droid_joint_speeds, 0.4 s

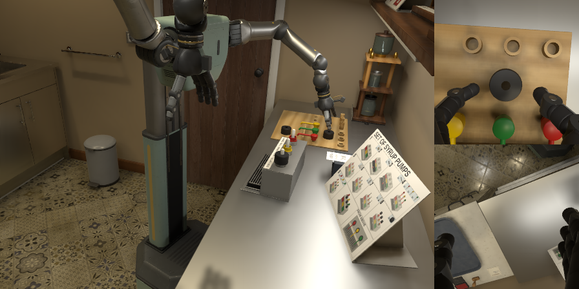R joints -10 140 6 94 -76 48 18, 449 -498 1321, 0 0 -100, 0 100 0, 126, tips 0 -75 145, 23 74 147, 0 74 147, -23 74 147. L joints 98 80 -125 95 -45 -10 -152, 508 553 943, 33 8 -94, 27 -96 1, 65, tips 0 42 145, 23 -101 130, 0 -41 146, -23 -101 130. Torso joints 857. Base. Camera 974 -1141 1626, -51 74 -44, 82 58 3

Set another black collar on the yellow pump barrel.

[0.01, 0.00, 0.00, 0.01, 0.00, 0.00, 0.00, 0.00, 0.000, 0.000, 0.000, 0.000, 0.000, 0.000, 0.000, 0.000, 0.000, 0.000, 0.000, 0.000, -0.10, -0.04, -0.03, -0.05, 0.13, -0.01, 0.03, 0.48, 0.000, 0.000, 0.000, 0.000, 0.000, 0.000, 0.000, 0.000, 0.000, 0.000, 0.000, 0.000, 0.000, 0.000, 0.000, 0.000]
